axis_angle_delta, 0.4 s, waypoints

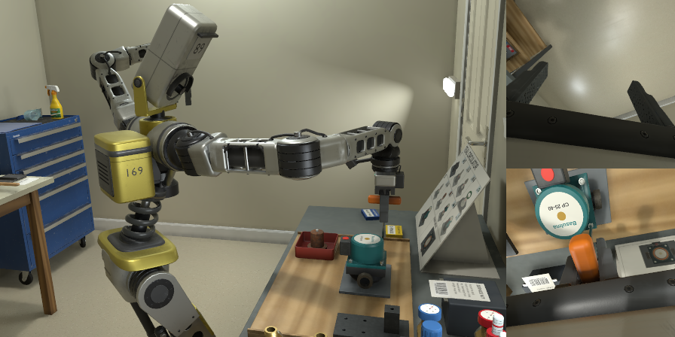R 434 -468 175, 0 0 -100, 72 69 0, 17. L 311 448 404, 0 0 -100, 0 100 0, 110. Base. Camera -445 -1285 615, 51 82 -25, 85 -53 -4

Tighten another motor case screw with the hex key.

right position: 0.0 0.0 -0.7; rotation: 0.00 0.00 1.00 9.6; gripper: 0.0
left position: 0.0 0.0 0.0
base: 0.0 0.0 0.0
